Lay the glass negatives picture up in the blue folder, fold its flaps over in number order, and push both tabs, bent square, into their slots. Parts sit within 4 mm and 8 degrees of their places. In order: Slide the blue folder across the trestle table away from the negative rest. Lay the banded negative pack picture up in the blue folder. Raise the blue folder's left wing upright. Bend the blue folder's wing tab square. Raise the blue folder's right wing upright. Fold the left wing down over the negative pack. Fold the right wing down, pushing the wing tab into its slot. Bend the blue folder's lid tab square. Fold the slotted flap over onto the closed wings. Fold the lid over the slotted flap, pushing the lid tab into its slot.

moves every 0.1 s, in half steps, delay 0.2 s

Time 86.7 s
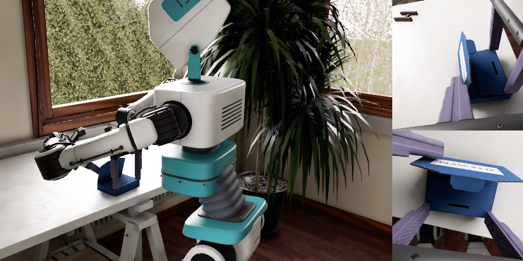C516 R439666634500600500560500580108e478585696 L413658640542564564581506441000e406605525

L510518494
L504518497
L499516502
L495514504498502499500
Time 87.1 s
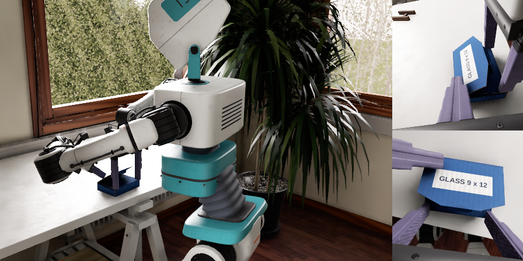C516 R439666634500600500560500580108e478585696 L415661638542564564581506441000e406607523

hold
hold
hold
L498508503
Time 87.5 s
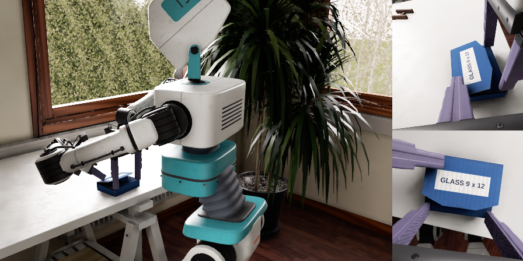C516 R439666634500600500560500580108e478585696 L415662639543564564580505440000e406607524

L498510503
hold
L499510502
L500510500
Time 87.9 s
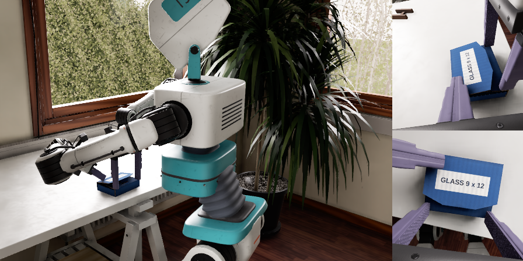C516 R439666634500600500560500580108e478585696 L415663639543564563580505440000e406608525

hold
L499508497
L499510497
L499514497
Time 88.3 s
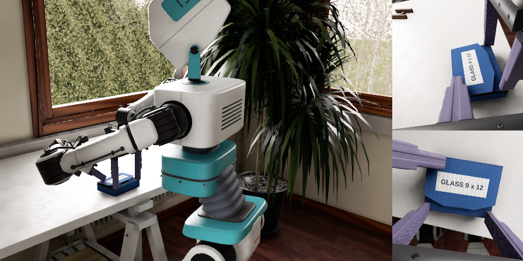C516 R439666634500600500560500580108e478585696 L415663639543564564580505440000e407608525

L499516497
hold
hold
R504486497498500499504 L497490496497500501540
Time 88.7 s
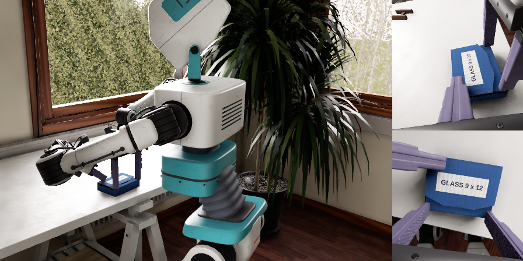C516 R439666634500600500560500580108e478585696 L416663639543563564580506441000e407608524

R503466499 L496470495
R506462506500500500500 L494464490496500503500
R516474513e513476514 L493476476491500504500
R524474527 L487476454487500507500
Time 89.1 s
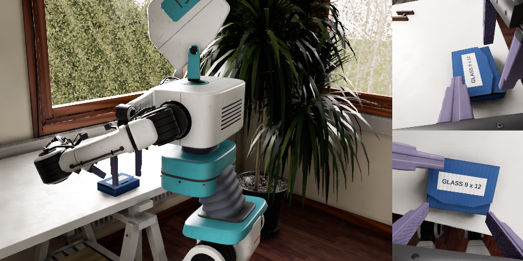C516 R439661634500600500560500580112e479582697 L415658637542565563580505441012e406605523

R534464537 L480466434482500508500
R544454549 L475456417477500512500
R550448558 L475452409474500513500
R553444561 L477456414475500511500e503442458
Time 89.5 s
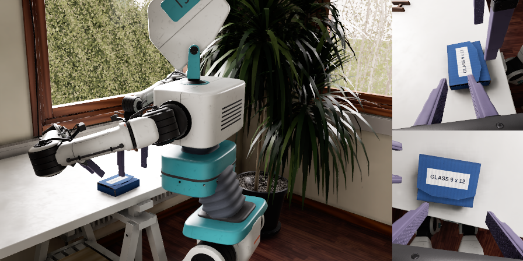C516 R445654640500600500560500580112e485578702 L412652626538574556580503440040e405599517

R554444560 L479462427479502509500
R547450551 L484474446484502507500
R538460542 L492484466490502506500
R526472531 L495492484495500502500
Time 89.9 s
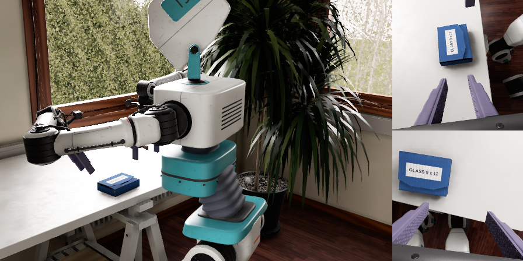C516 R458641655499600500560501580112e506571713 L407642607531585542580501440040e406586507

R518484521
R509492509
hold
R500500500
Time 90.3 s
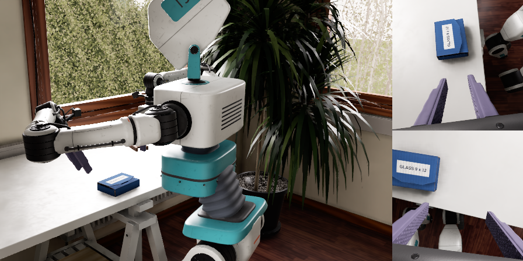C516 R462636660500600500560500580112e513570715 L406641605530587540580500440040e406585506

hold
hold
hold
hold
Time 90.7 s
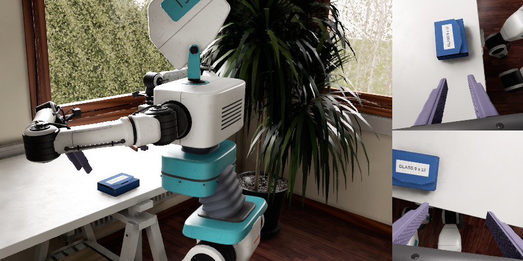C516 R462636660500600500560500580112e513570715 L406641605530587540580500440040e406585506

hold
hold
hold
hold
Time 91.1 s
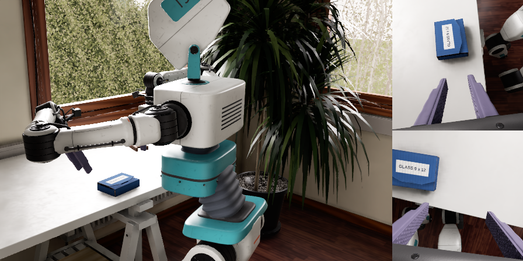C516 R462636660500600500560500580112e513570715 L406641605530587540580500440040e406585506

done
